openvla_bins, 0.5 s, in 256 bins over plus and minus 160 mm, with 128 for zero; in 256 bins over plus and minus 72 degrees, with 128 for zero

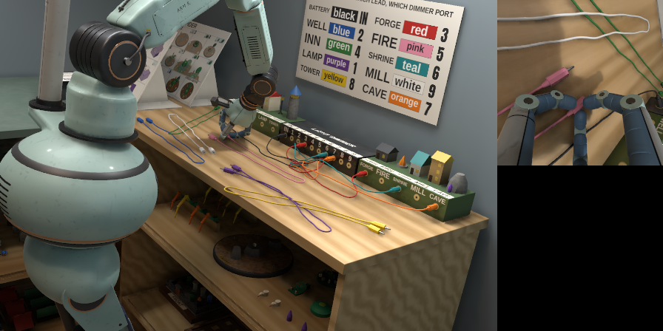R -71 -94 1780, -46 58 68, 42 -53 74, 12, tips 0 -14 133, 12 7 133, -12 7 133. Base. Camera 539, 11 -93 -34

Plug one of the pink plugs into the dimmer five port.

130 116 123 128 128 128 0 128 130 127 128 128 128 130 127 127 128 128 128
